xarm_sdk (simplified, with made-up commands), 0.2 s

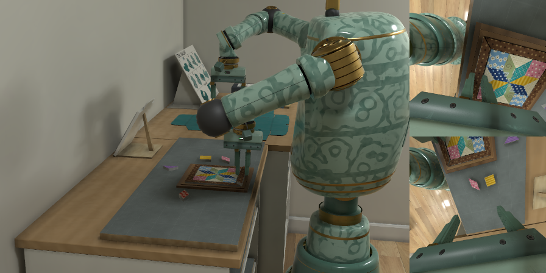R 365 -235 206, 0 0 -100, 100 -3 0, 85. L 295 -12 49, 0 0 -100, 100 -3 0, 16. Base. Camera 179 1568 594, 14 -95 -27, -99 -15 1
right.set_servo_cartesian([365.3, -235.0, 206.4, 180.0, -0.2, 88.2])
right.set_gripper_position(654)
left.set_servo_cartesian([294.8, -11.7, 49.3, 179.8, -0.1, 88.3])
left.set_gripper_position(126)
base.move(0.0, 0.0, 0.0)

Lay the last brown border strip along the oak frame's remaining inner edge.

right.set_servo_cartesian([365.3, -234.9, 206.5, 180.0, -0.2, 88.2])
left.set_servo_cartesian([298.2, -12.3, 48.7, 179.8, 0.0, 88.1])
left.set_gripper_position(91)
